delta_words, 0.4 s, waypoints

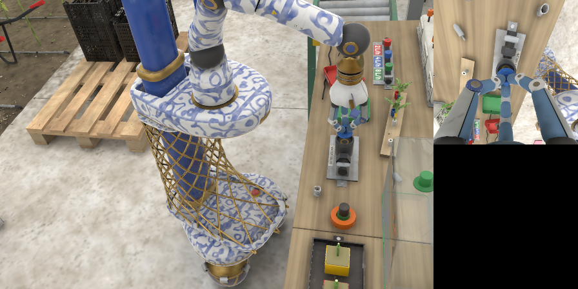R 222 765 826, 0 100 0, -83 0 56, 6, tips 0 -9 146, 10 6 146, -11 6 146. Base. Camera 886, -10 68 72, 99 15 0

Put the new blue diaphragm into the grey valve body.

R right 1 down 19 tipaway 0 close 6t500510495i487493492m513493493 B500500500
